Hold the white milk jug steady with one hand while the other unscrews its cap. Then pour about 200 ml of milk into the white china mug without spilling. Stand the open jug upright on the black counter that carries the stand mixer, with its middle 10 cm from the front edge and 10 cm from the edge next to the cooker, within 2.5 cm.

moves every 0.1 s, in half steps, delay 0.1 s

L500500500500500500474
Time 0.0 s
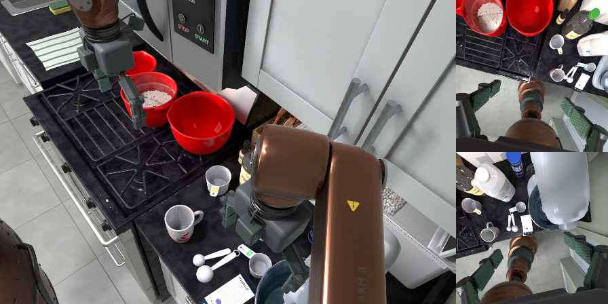C551 R522643311500600500566500425138e513591226 L450634390500600500565500424138e372587424

R493496505502504502500 L503506496500502500500
R485490516503512507500 L505514493500506498500
R468478533508526515500 L512532486501512496500
R449464555512540524500 L520552477503520492500
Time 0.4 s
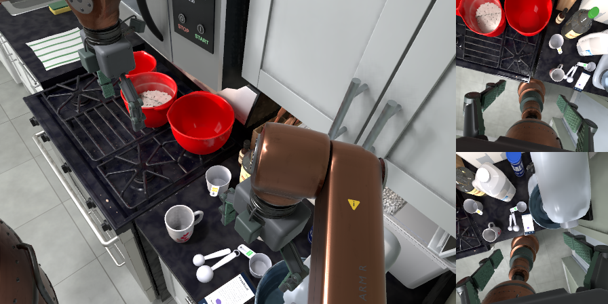C551 R520642313497600501561503421138e514591227 L451636389501600500563500423113e373588424

R429446576517558535500 L527570470504526490500
R412430593519574546500 L532580465504530490500
R402416604517584555500e505496533 L535584461502532490500
R402406608516588563500e503494531 L535586461502532488500
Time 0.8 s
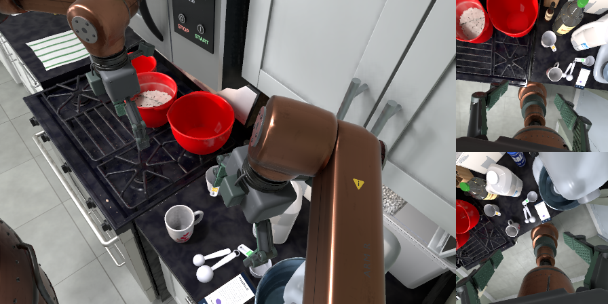C551 R507632326478596515526521406138e515591232 L456648383506600502550499414112e377594424

R404396606509588568500e501492529 L537588459502532488500
R411388601504586574500 L535588461504532488500
R418380596498584577500 L535588459504532488500
R425376591493580580500 L535586461504532488500
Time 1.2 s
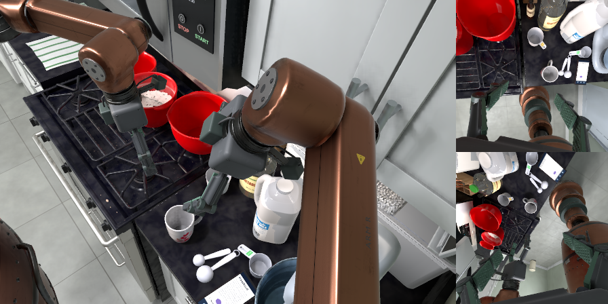C551 R492615343456583535469523408138e515589238 L462662377512599502534498406112e382602424

R433376589489576583500 L535586459502532488500
R439380588488574585500 L535586461502532488500
R448396595488572589500e502504512 L535586459502534488500
R453418604492570590500e505516505 L537586459504534488500
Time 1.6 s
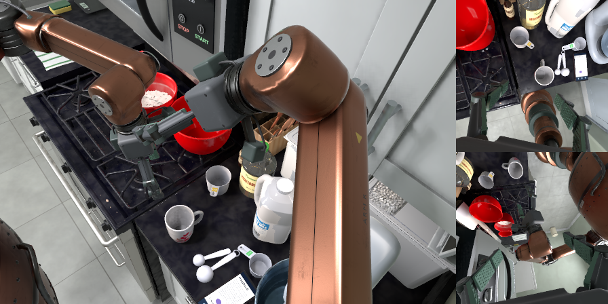C551 R482596358441562552430492429138e515589242 L468677371518598501516498401112e387610423

R462446611497568593500e510534500 L535586459504532488500
R471470615503568594500 L534584463504530488500
R485484609507566594500 L529570468502526488500
R496490599509564595500 L522554475501520492500
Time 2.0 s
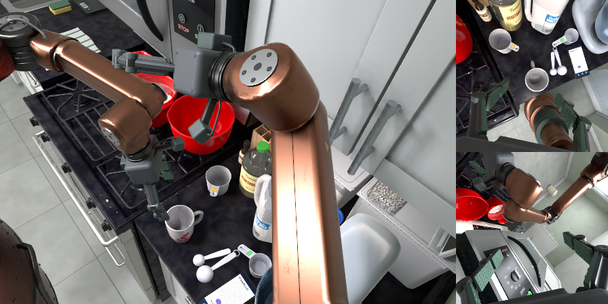C551 R476588376441532574423452459138e517594243 L473690365523597499498499400112e391618421

R512488579513560597500 L513532484501514494500
R525484557514558600500
R544482531516554602500
R557482509518552602500 L500502498
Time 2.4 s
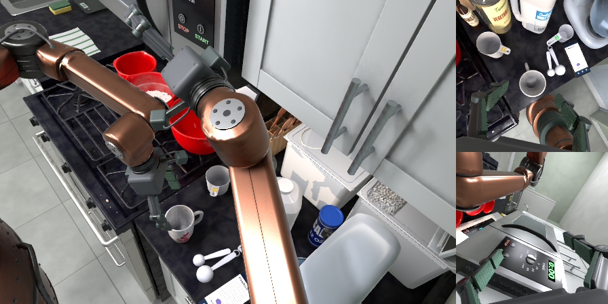C551 R478585387459499591449417476138e519610243 L475694363526597498492500400112e392621420

R573488489518548602500
R583496473520546602500
R587516461518546600500
R587542453517544596500
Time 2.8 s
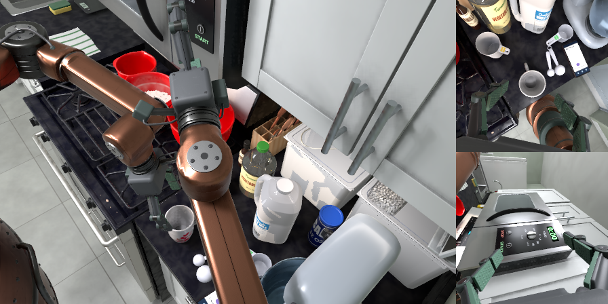C551 R490584385492476597496403476138e518636243 L475695363526597498492500400112e392621420

R581576450512544591500
R573610449504542586500
R565636450499540583500
R561654449495536580500
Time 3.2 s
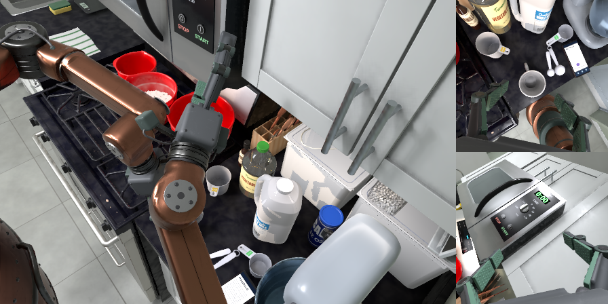C551 R503598377525477594536412469138e510660244 L475695363526597498492500400112e392621420

R557664448493536580500e435614492
R557670448492536578500e435602490
R555670450492536578500e436590492
R555672450490534577500
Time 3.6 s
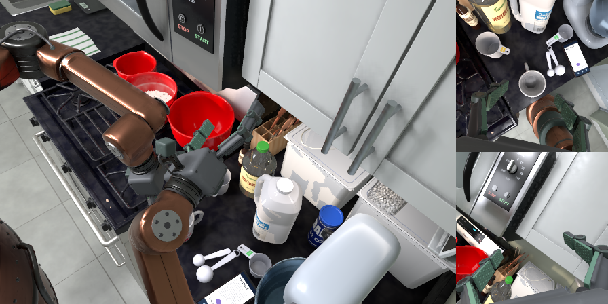C551 R512625370548498588565434462138e499678242 L475695363526597498492500400112e392621420

R555670450489534579500
R553672448489534579500
R551670449489534579500
R551668449490534577500
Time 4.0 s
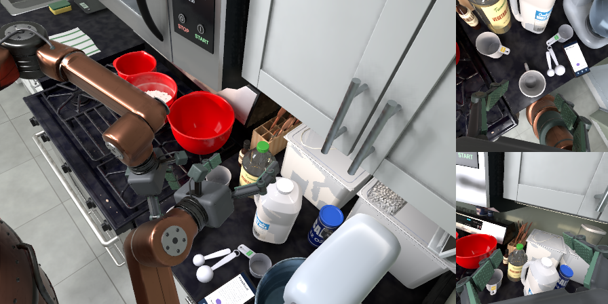C551 R521652362558526577580465452138e490688240 L475695363526597498492500400112e392621420

R548656453491532571500
R541638458492528564500
R532610467492522551500e480516499
R522578475494516538500
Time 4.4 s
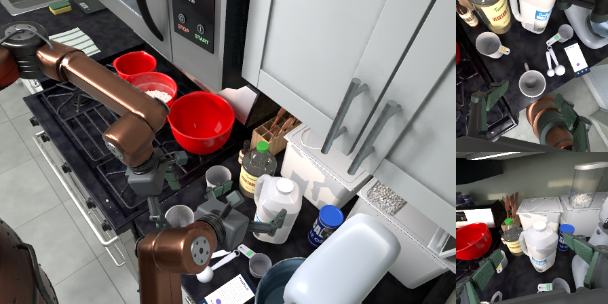C551 R529676355555550567580493440138e483694240 L475695363526597498492500400112e392621420

R512548486496510524500
hold
R503508496
hold
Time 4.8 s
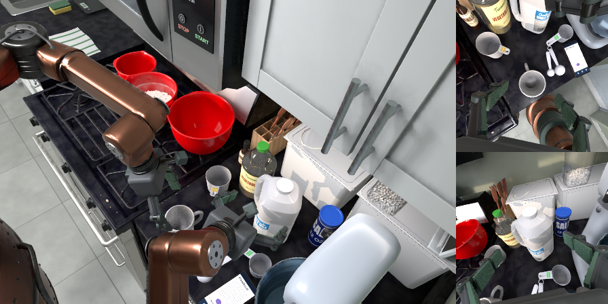C551 R530682353552557564578500437138e482695240 L475695363526597498492500400112e392621420

hold
L504512499
L509528497
L517552497
L523572498
